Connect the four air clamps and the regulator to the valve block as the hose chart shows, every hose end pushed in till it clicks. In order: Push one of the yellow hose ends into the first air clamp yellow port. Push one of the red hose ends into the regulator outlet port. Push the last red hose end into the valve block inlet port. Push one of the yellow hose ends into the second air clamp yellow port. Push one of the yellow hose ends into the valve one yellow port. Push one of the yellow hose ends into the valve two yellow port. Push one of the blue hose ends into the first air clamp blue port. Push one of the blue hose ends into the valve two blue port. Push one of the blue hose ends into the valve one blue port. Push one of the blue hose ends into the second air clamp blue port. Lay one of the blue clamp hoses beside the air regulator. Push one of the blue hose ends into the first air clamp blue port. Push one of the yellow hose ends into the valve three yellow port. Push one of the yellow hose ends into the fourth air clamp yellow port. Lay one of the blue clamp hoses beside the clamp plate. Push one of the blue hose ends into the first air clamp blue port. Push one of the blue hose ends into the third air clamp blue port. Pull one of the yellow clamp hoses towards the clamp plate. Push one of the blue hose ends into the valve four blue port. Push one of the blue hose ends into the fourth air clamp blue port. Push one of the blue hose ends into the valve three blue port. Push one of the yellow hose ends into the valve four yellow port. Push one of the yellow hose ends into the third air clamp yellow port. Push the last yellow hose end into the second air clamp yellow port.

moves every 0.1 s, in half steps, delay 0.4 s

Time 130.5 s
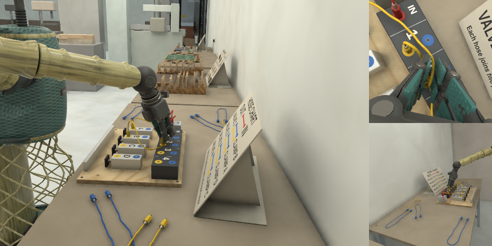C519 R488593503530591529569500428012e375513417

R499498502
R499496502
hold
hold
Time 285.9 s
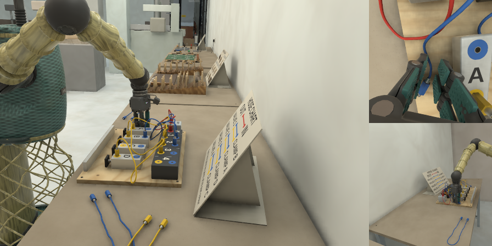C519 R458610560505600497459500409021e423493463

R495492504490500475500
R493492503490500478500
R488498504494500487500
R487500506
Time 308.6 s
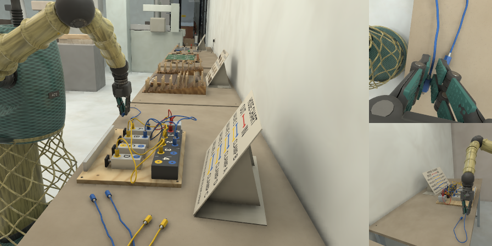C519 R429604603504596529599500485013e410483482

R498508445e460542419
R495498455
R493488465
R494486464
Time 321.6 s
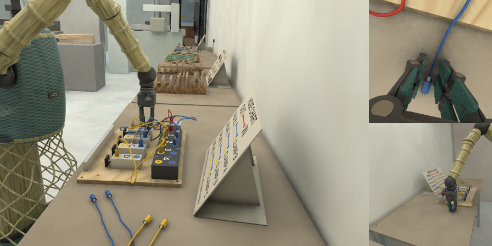C519 R459614590500600494400500508013e408465535

R500502500500500500513
hold
hold
hold
R497496501
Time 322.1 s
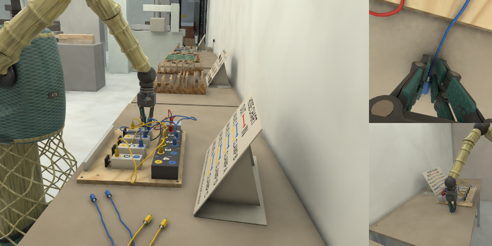C519 R459614590500600494400500508013e408465535

R497482501
R501456498500496500500
R502426492500488500500e474470458
R503412480497470501500e471468436
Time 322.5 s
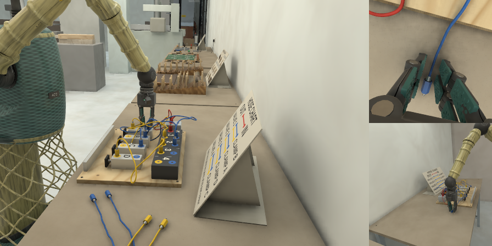C519 R459614590500600494400500508026e408465535

R505412468497450501500e472474419
R509418463497436501492e474484412
R508424460497432501500e476492408
R508428460497432501500e477496411
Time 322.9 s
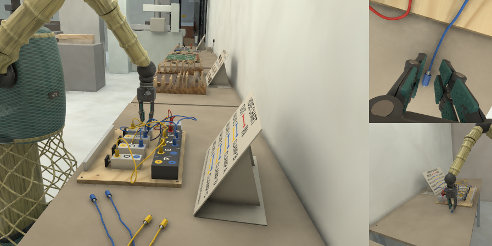C519 R459605589500600494400500504026e404460531

R507432462498432499500e478500414
R507438462497432498500e478504416
R505446461497432498500e478508421
R504456458498432496500e480514422
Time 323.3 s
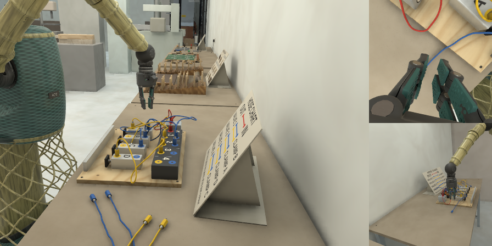C519 R461585581504600493410500456018e397456508

R504466458496434495500e481518423
R503474457497434493500e481524423
R503482457497432493500e481528420
R501486456498432492500e480534418
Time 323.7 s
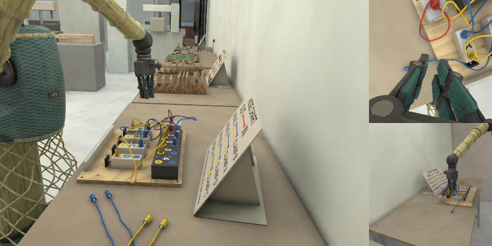C519 R462574573508599494439500421018e393457494

R500492453500434493500e478540414
R500494453501434494500e477546411
R499494452502432492500e475554410
R497496451502432492500e472560408
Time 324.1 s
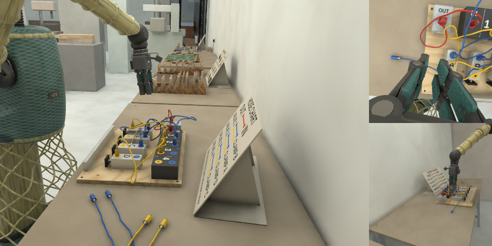C519 R462568564515599498485500401018e388462477

R494498452504432493500e471568410
R496500453507432493500e471574414
R497508451507434493500e472578419
R496520453509434494500e476586424
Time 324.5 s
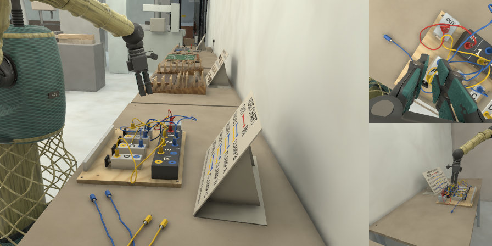C519 R462566554520598508535500406018e383471458

R494536456509436494500e482592433
R494550464510444495500
R495554474511454497500
R497548482508466498500
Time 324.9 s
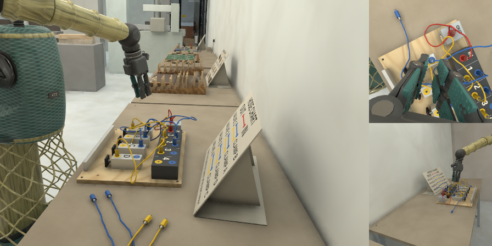C519 R461566543518596522576500435018e377487439

R499534490505478499500
R499518495503488499500
hold
hold
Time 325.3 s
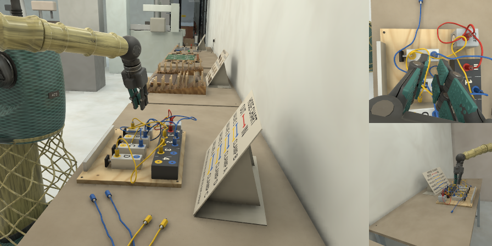C519 R460576535510593535596500472018e374505427

hold
hold
R501510503500500500497
R501520503e505514499
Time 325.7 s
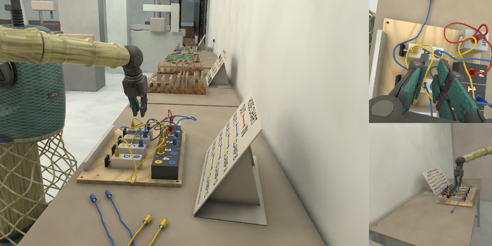C519 R460581533507592538598500482018e374511425

R501530503e505520496
R499534502
R499536502
R499534502
R499532502
